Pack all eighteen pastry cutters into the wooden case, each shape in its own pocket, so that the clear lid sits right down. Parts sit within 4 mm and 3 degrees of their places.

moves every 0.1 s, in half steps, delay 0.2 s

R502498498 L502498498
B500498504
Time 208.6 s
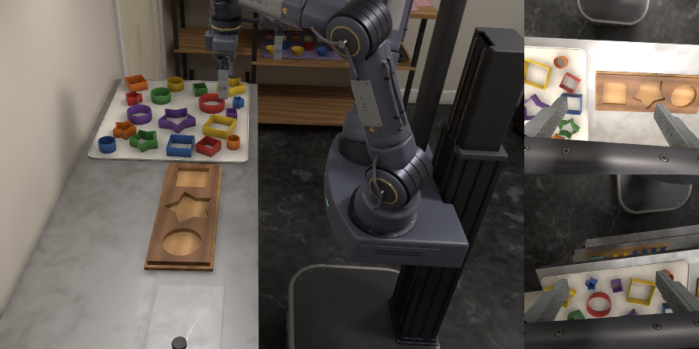C536 R522648603500600500496500400110e600581605 L489636524500600500496500400110e551581475

B500494513
B501489527
R502500502 L502500502 B501484540
B502479550
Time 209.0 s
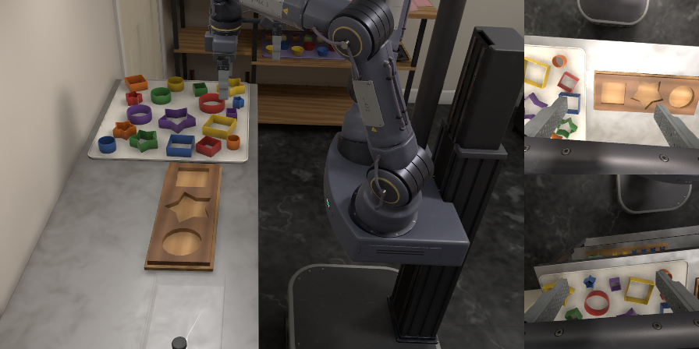C536 R520647602500600500499500400110e598581606 L489636522500600500499500400110e552581476

B502475560
B503471569
B503469573
B504469575
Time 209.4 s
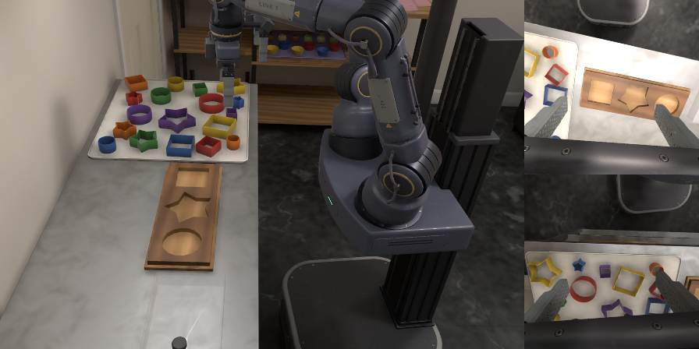C536 R507648598500600500515500401110e586581614 L490636514500600500515500401110e559581478

B504469575
B503471571
B502472566
B502475559
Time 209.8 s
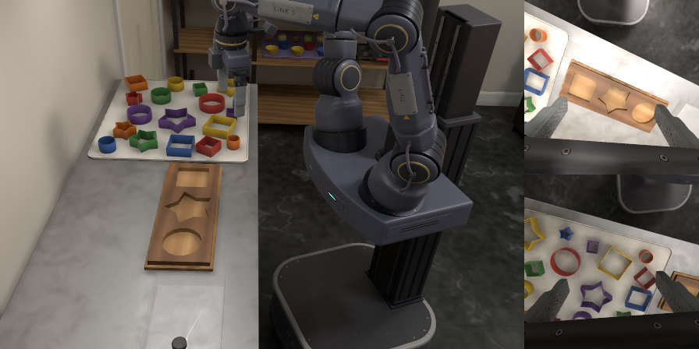C536 R491648589500600500537500407110e564581621 L493636503500600500537500407110e568581483

B502480548
B502485536
B501490524
B500496510
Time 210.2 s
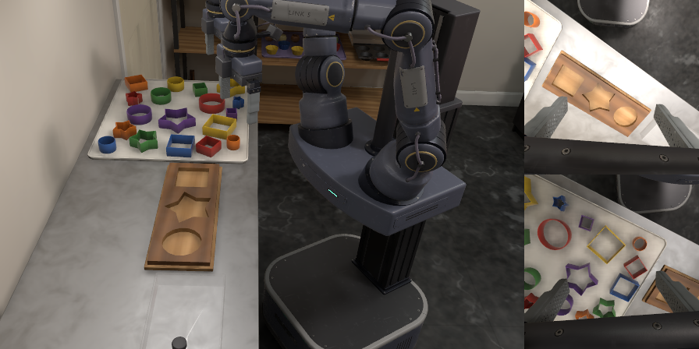C536 R481648580500600500552500414110e547581624 L498636496500600500552500414110e575581489

hold
hold
hold
hold
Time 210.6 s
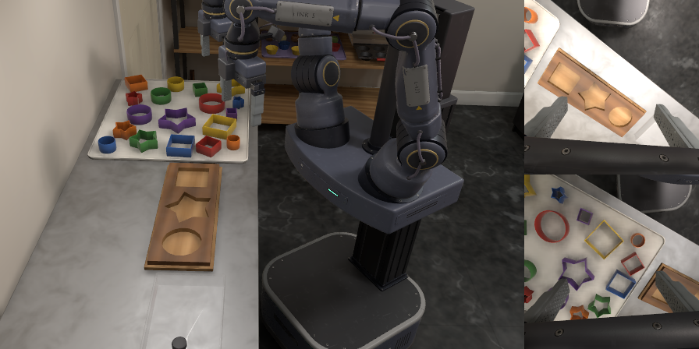C536 R480648578500600500554500416110e542581624 L499636494500600500554500416110e577581490

E493504
E472518
E444537
E425550
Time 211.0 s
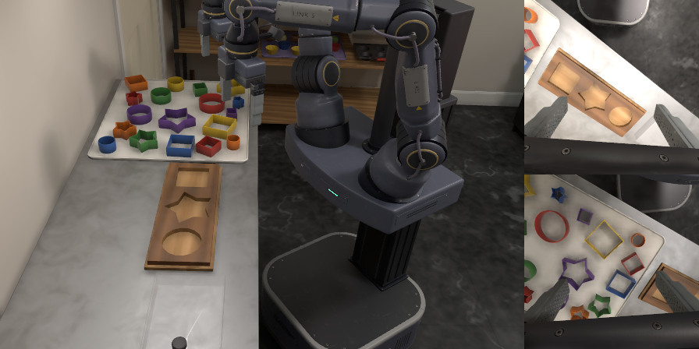C536 R480648578500600500554500416110e542581624 L499636494500600500554500416110e577581490

E425550
E447535
hold
hold
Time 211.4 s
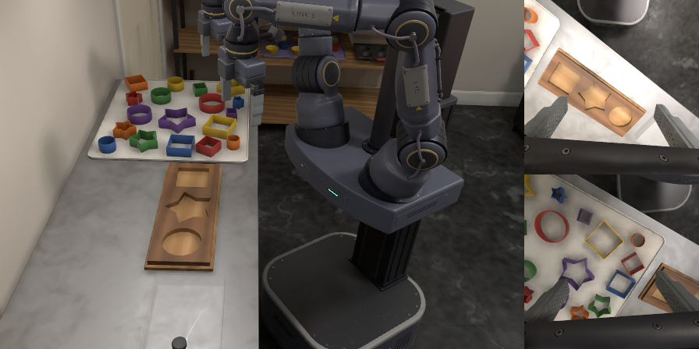C536 R480648578500600500554500416110e542581624 L499636494500600500554500416110e577581490

hold
hold
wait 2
R507508513500500500460 L515498489
R512522525500502500460 L528498476
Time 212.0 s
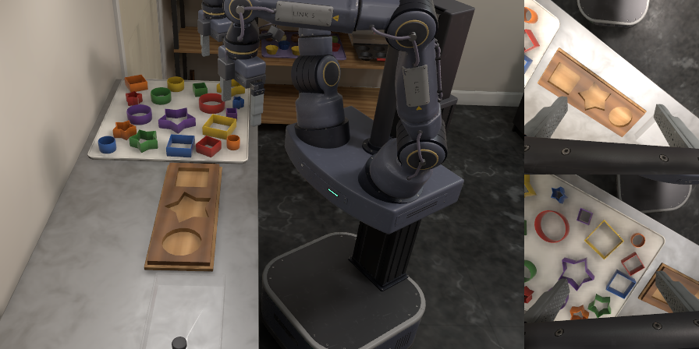C536 R480648578500600500554500416110e542581624 L499636494500600500554500416110e577581490

R517536539500506500460 L543498461
R520548552500512500460 L554498450
R522562558500520502460 L564498440
R522572560500528502470 L573500433
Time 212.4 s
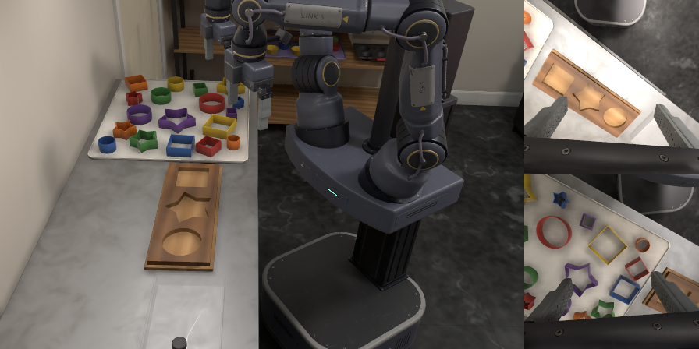C536 R482652583501600500553500415092e546581627 L504636489500600500554500416110e582580488

R520578556500534500500 L577500427
R517576545500536500500 L577498427
R515580537500536500500 L577498429
R512582531502534502500 L575498431
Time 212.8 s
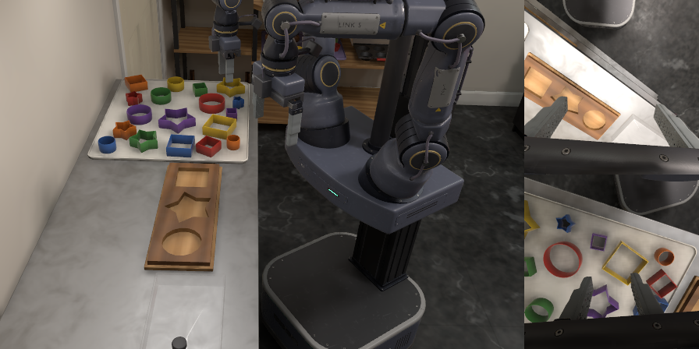C536 R486668595500600500535499406047e551582628 L518636475500600500554500416110e596578484

R508578523502526502500 L573498431
R507572515500518500500 L575500427
R503554508500510500500 L577500429
R502536504 L573498433
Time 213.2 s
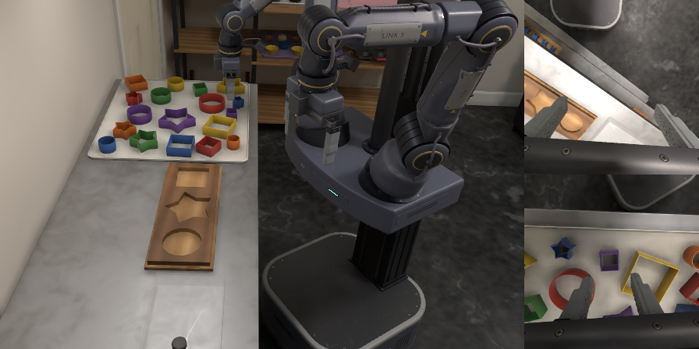C536 R488686602500600500511500401047e547580624 L534636460500600500554500416110e609578482

R502518502500502502500 L566498438
L556500448
L541498463
L528498476
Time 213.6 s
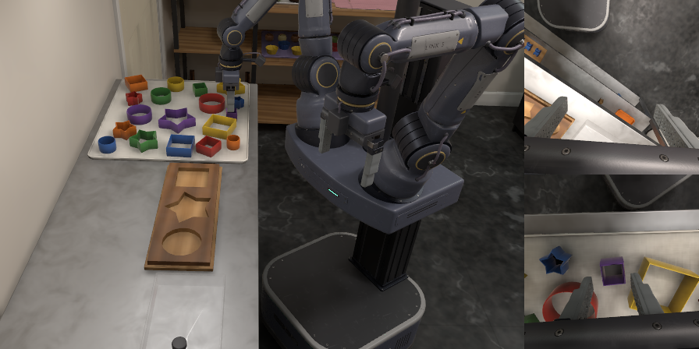C536 R489695603500600500506500400047e540579620 L550636445500600500554500416110e618579483

L515498489
hold
hold
hold
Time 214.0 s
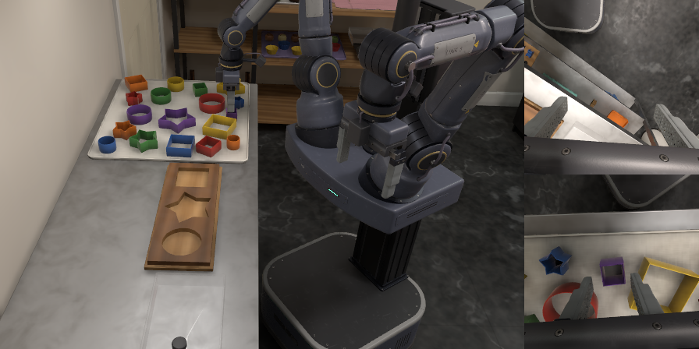C536 R489694603500600500506500400047e540579620 L556636439500600500554500416110e620579484

hold
L502500500
hold
L504498502
L502498502
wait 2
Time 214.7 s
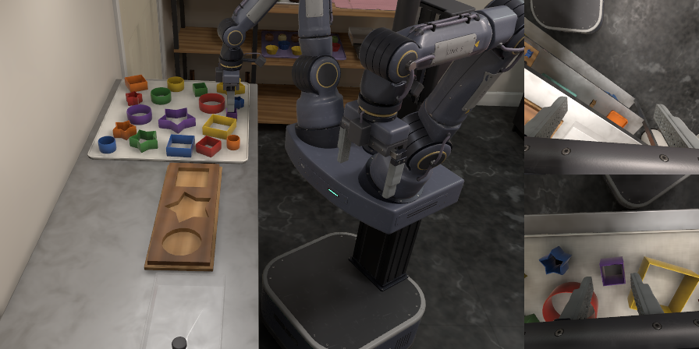C536 R489694603500600500506500400047e540579620 L556636439500600500554500416110e620579484

R504502498500496500500
R506504496500494500500
R506504496
R504506500
R502514500
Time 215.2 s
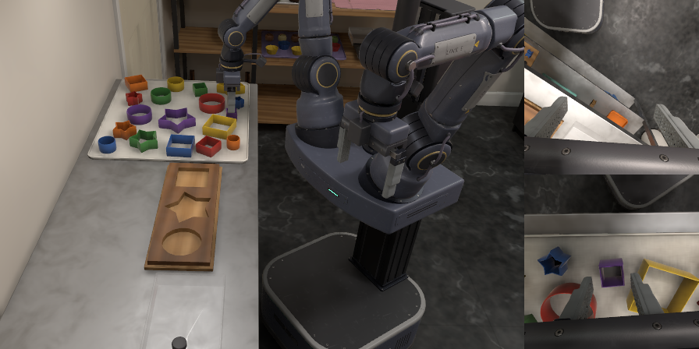C536 R489695603500600500509500400047e540579620 L556636439500600500554500416110e620579484

R502522500
R500524500
R500520502
R502510502
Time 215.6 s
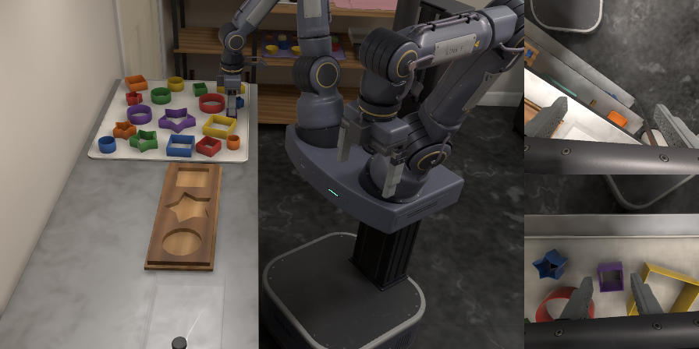C536 R490698602500600500509500400047e537579619 L556636439500600500554500416110e620579484

hold
hold
hold
R500500500500500500479
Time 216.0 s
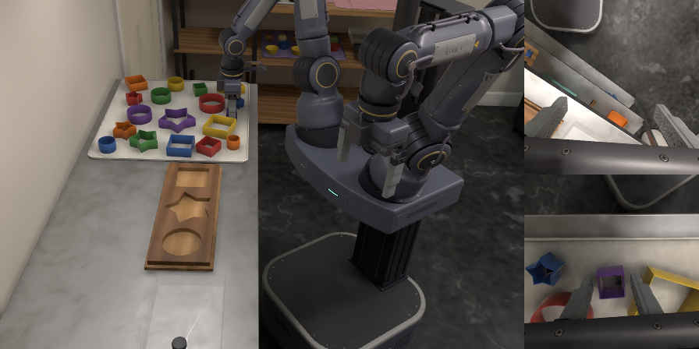C536 R490701603500600500509500400047e534579617 L556636439500600500554500416110e620579484

hold
hold
hold
hold
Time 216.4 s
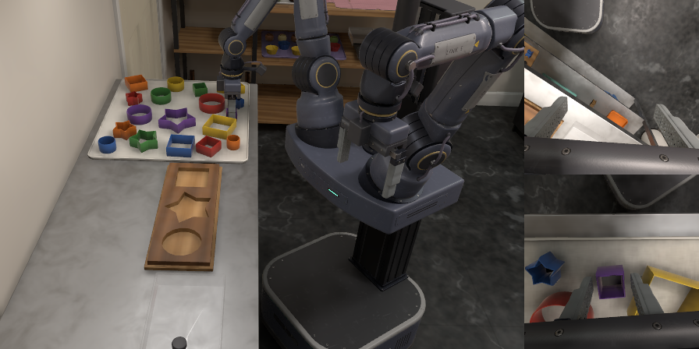C536 R489701602500600500509500400040e534579617 L556636439500600500554500416110e620579484

hold
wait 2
R502482500
R500460500
R500440494
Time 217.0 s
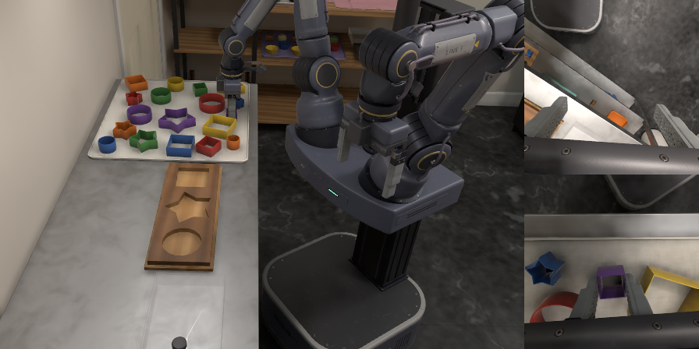C536 R490701602500600500509500400032e534579617 L556636439500600500554500416110e620579484

R497428480
R488436449
R480456416
R475476396500502498500
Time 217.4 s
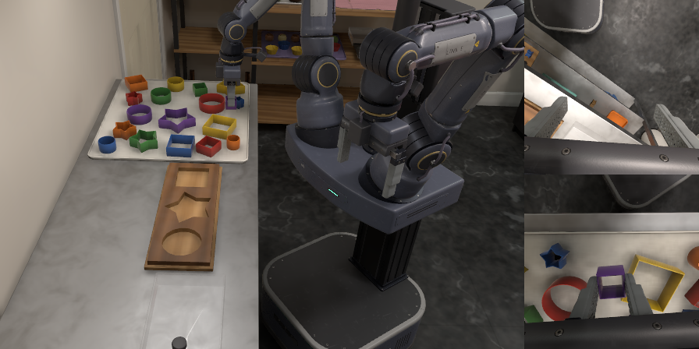C536 R489687599499600500509500400032e545580623 L556636439500600500554500416110e620579484

R473490394
R473498394498502500500
R473500392498504502500
R473500392
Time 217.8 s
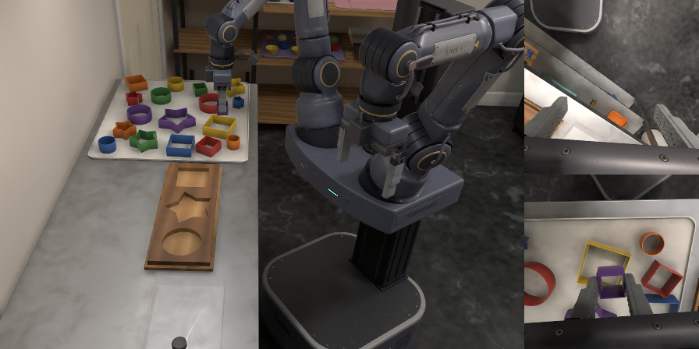C536 R483683578500600501508501400032e535579618 L556636439500600500554500416110e620579484

R475500394498502500500
R475500394498504500500
R473498392
R473500394
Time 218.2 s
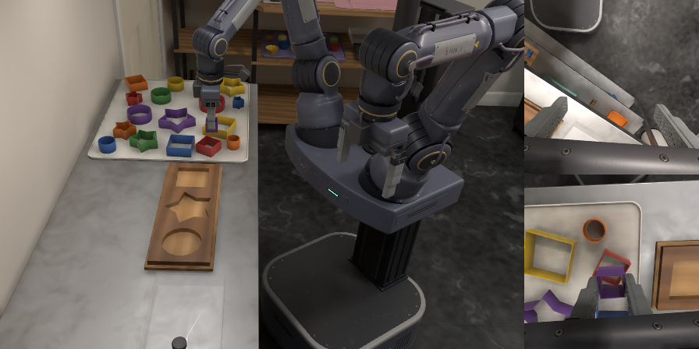C536 R477683554500600500505500400032e521580605 L556636439500600500554500416110e620579484

R475504396500502500500
R476510410
R479516422498502502500
R488520449
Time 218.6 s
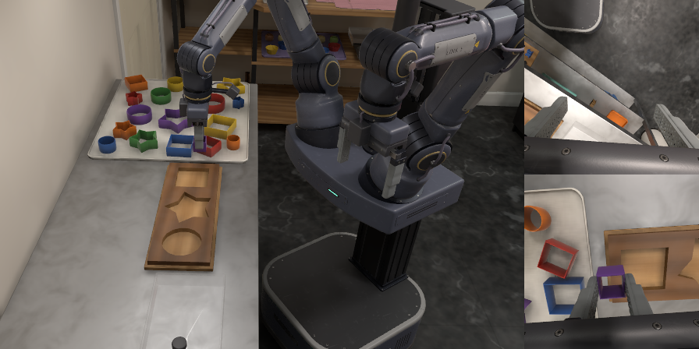C536 R471684531501600501503501400032e511584588 L556636439500600500554500416110e620579484

R494520474
R499512492
R500504500
hold
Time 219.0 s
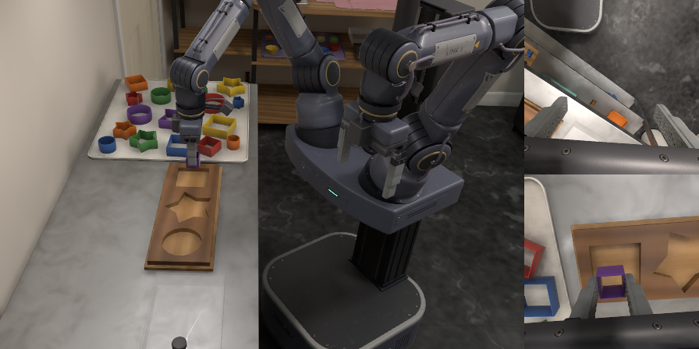C536 R469688521500600500503500400032e506588578 L556636439500600500554500416110e621579484

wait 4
R502498502
hold
hold
R498502496500502500500
R497506490500504500500
R499510492
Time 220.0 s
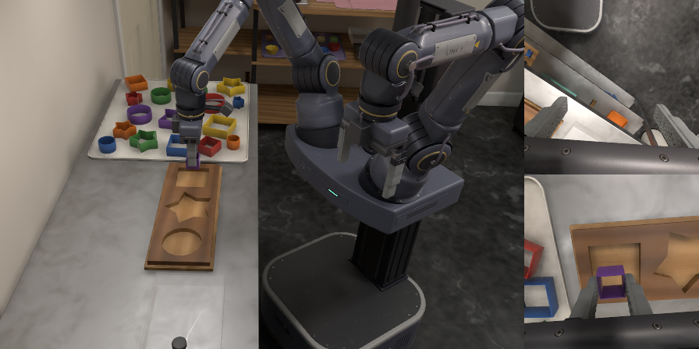C536 R469688521500600500503500400032e506588577 L556636439500600500554500416110e620579484

R500510498
R502514502
R502518502
R500524502
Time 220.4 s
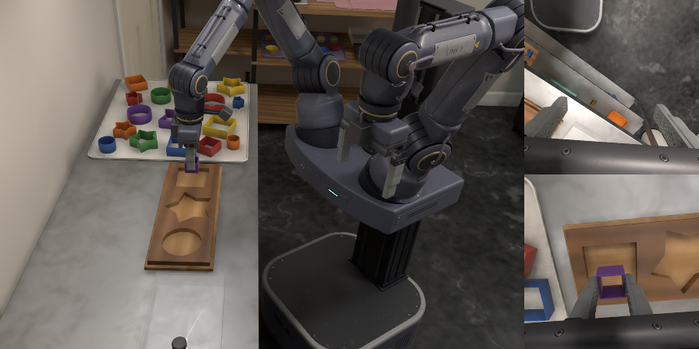C536 R468690520500600500501500400032e505589575 L556636439500600500554500416110e620579484

R500526502
R502524502
R502518502
R502514502
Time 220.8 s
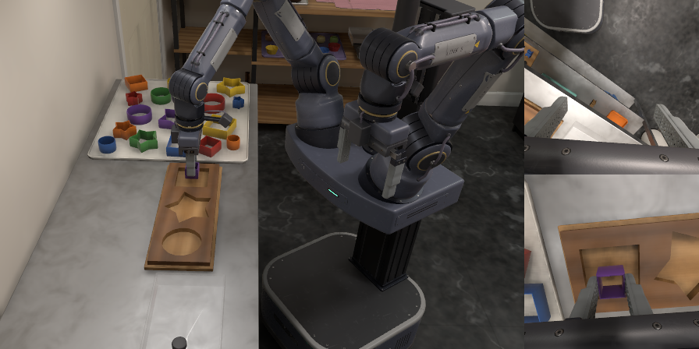C536 R468695520500600500501500400032e503591573 L556636439500600500554500416110e620579484

R500510502
hold
hold
hold
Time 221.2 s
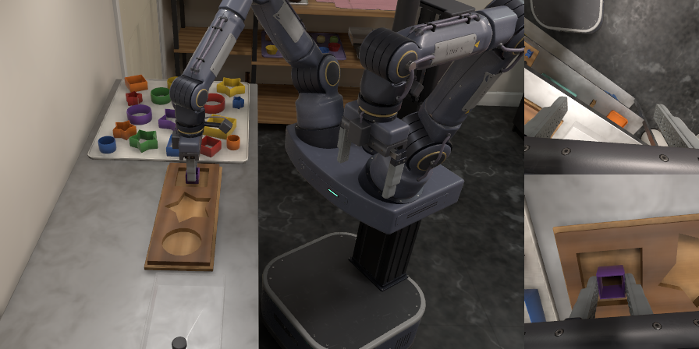C536 R468699520500600500501500400032e502592572 L556636439500600500554500416110e620579484

R502500502500500500510
R502500500500500500509
hold
hold
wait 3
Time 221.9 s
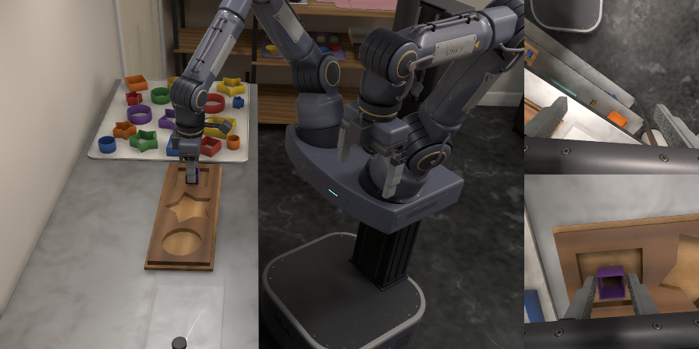C536 R468699520500600500501500400041e502592572 L556636439500600500554500416110e620579484

hold
R500482502
R500462504
R501444514
R500436530500498500500
R498444560500496500500
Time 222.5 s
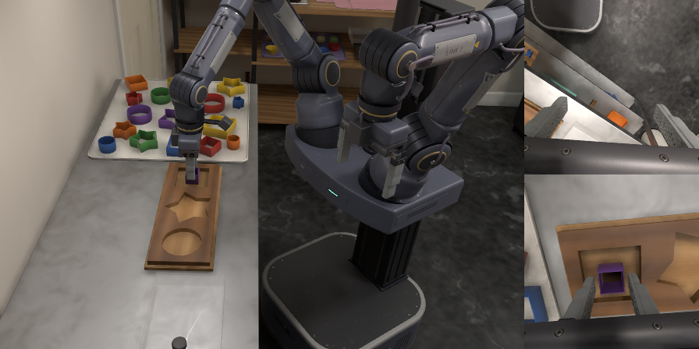C536 R468695520500600500501500400041e503591573 L556636439500600500554500416110e620579484

R496460588500494498515
R495478602500494498500
R495490604500494500500
R494496608502494500500
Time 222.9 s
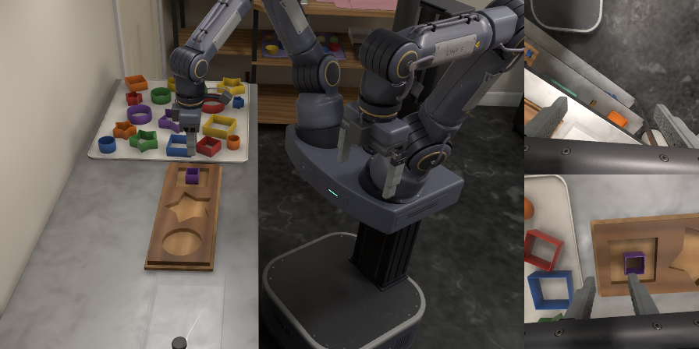C536 R467684532500600500504500400041e509585586 L556636439500600500554500416110e620579484

R495498606502494500500
R495498606500492500500
R495498606500492500500
R495500606502492500500
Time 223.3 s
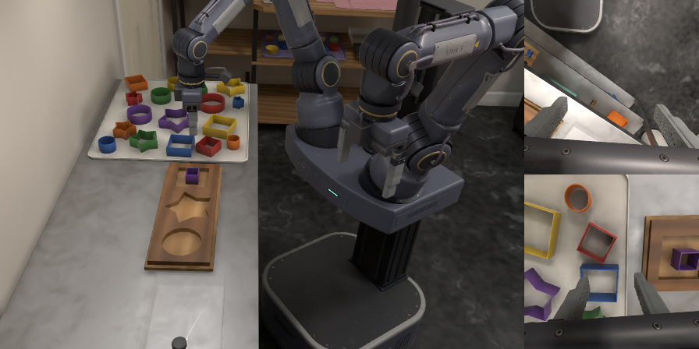C536 R466683554500600500508500400056e515582600 L556636439500600500554500416110e620579484

R495500606502492500500
R495498604500492500500
R494498608500492500500
R495498606500492500500
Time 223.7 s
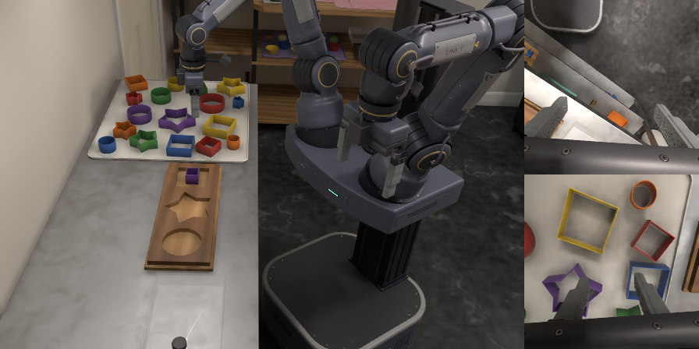C536 R465683577500600500515500401056e522581609 L556636439500600500554500416110e620579484

R495498604502492500500
R495500604502492500500
R495500606502494500500
R495500604500494500500
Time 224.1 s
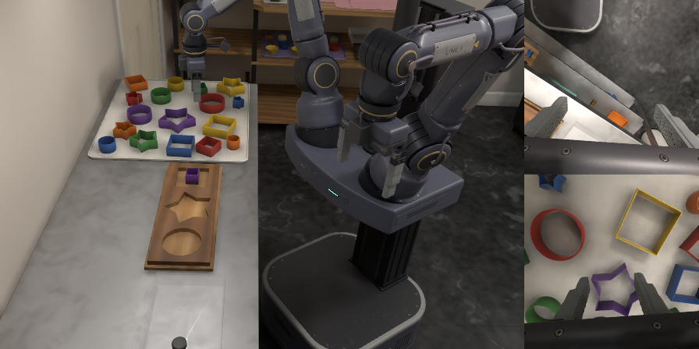C536 R463683599500600500521500402056e527580614 L556636439500600500554500416110e620579484

R497502606500494500500
R495508604502494500500
R495518600502494502500
R496532580500494502500
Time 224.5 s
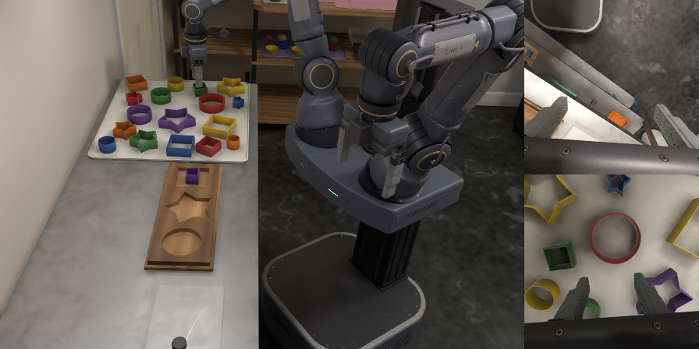C536 R462683622501600499525499403056e526581615 L556636439500600500554500416110e620579484

R498542560500496500500
R500540534
R501532514
R502518502
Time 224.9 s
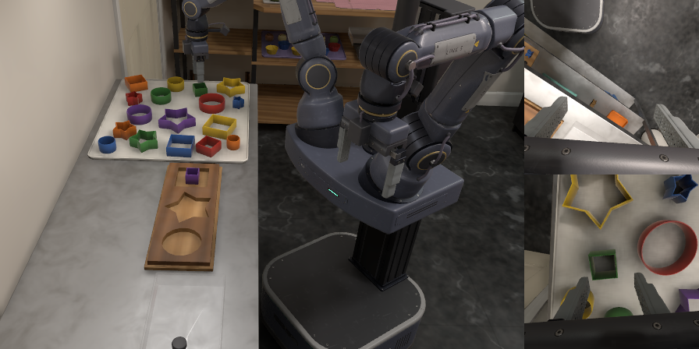C536 R461690640500600499529499404056e518584616 L556636439500600500554500416110e620579484

R502504500
hold
hold
hold
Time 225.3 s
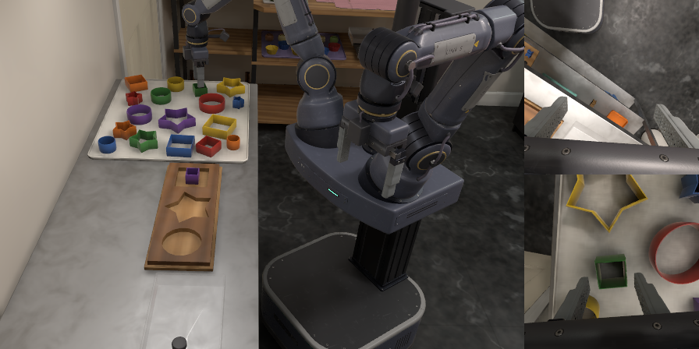C536 R461694642500600500529500404056e515585616 L556636439500600500554500416110e620579484

hold
R502498498
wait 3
R504504500500498500500
R506508500
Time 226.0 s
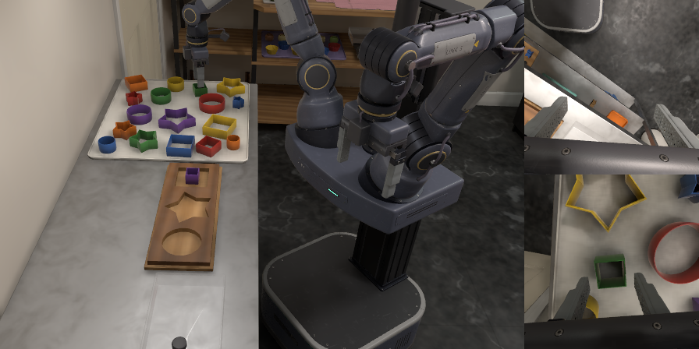C536 R461694642500600500529500404056e515585616 L556636439500600500554500416110e620579484

R506516500
R504522502
R502524502
R502520500
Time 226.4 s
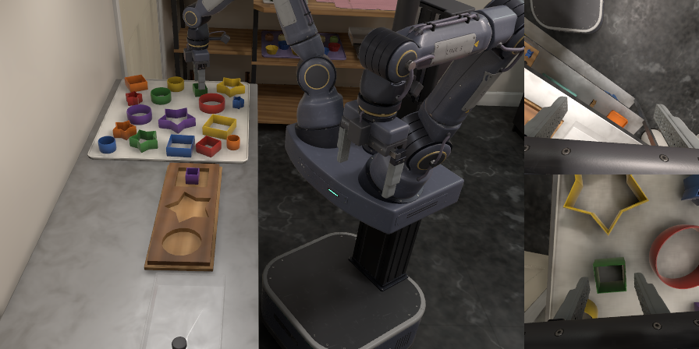C536 R461697642500600500530500405056e514586616 L556636439500600500554500416110e620579484

R502512500
R502502500
hold
hold
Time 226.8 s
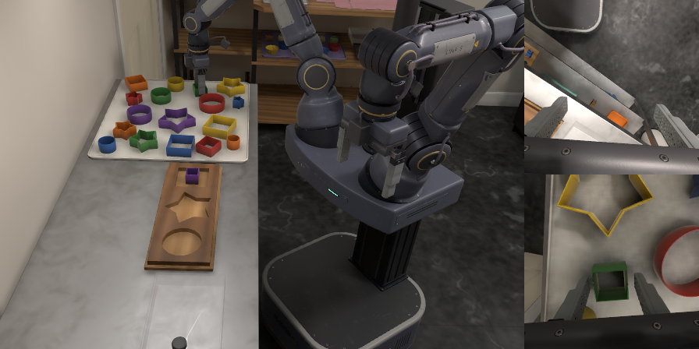C536 R461701642500600500530500405056e511587617 L556636439500600500554500416110e620579484

R502498500500500500479
hold
hold
hold
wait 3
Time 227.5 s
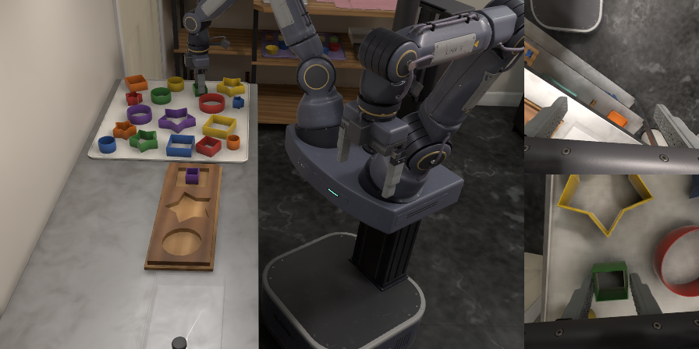C536 R461701642501600500530500405041e511587617 L556636439500600500554500416110e620579484

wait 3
R502482500
R502464500
R502444496
R503432486
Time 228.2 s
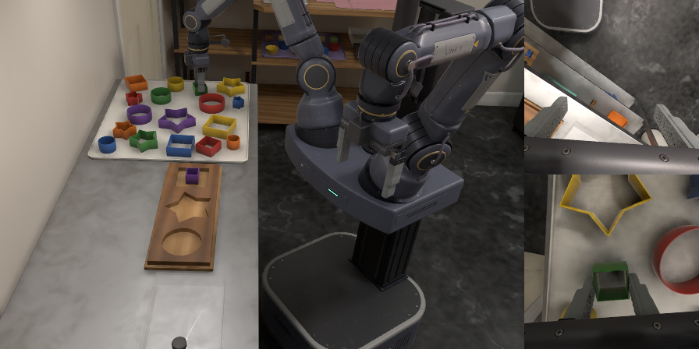C536 R461698642500600500530500405041e512587616 L556636439500600500554500416110e620579484

R503436454500502500500
R505454422500504500500
R507472404500506500500
R507484398500506500500
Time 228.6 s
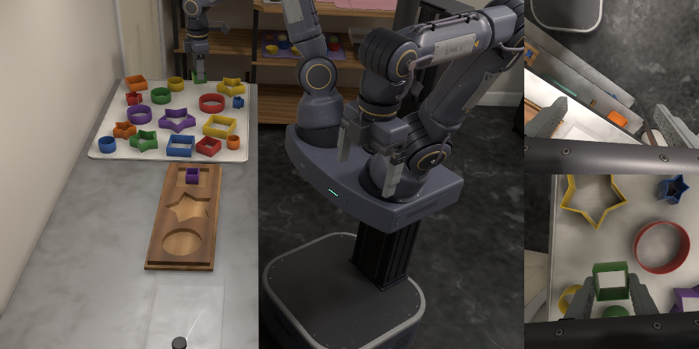C536 R462686635500600500529500404041e522582616 L556636439500600500554500416110e620579484

R507494396500506500500
R507498396498508500500
R507500394498508500500
R509500398498508500500
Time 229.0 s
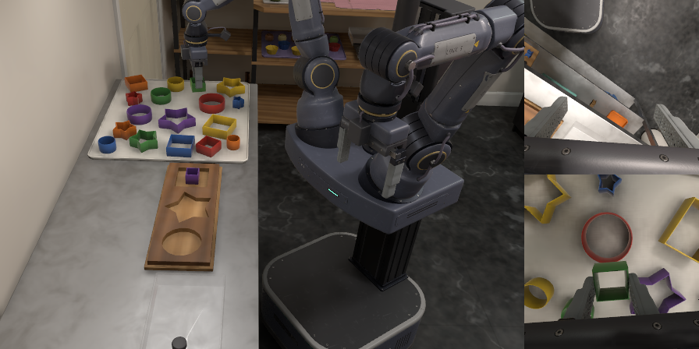C536 R463683613500600501524501403041e528580615 L556636439500600500554500416110e620579484

R507498394500508500500
R507498396500508500500
R507498398498508500500
R507498398498508500500
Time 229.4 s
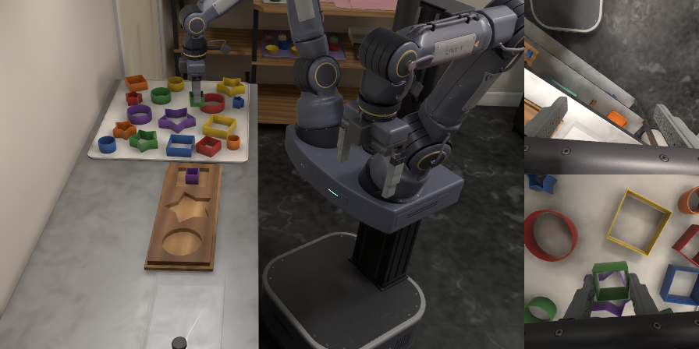C536 R464683590500600501518501402041e526580613 L556636439500600500554500416110e620579484

R507500398498508500500
R507500398500508500500
R507498398500510502500
R509498396498508502500
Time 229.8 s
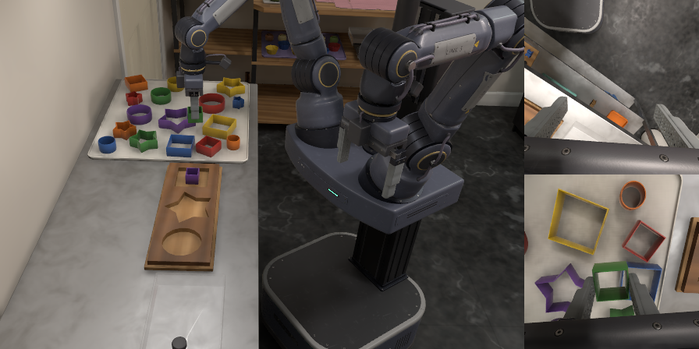C536 R465683568500600500512500401041e519581607 L556636439500600500554500416110e620579484

R507498396498508500500
R507500396498508500500
R507502398498506500500
R507504402500504500500
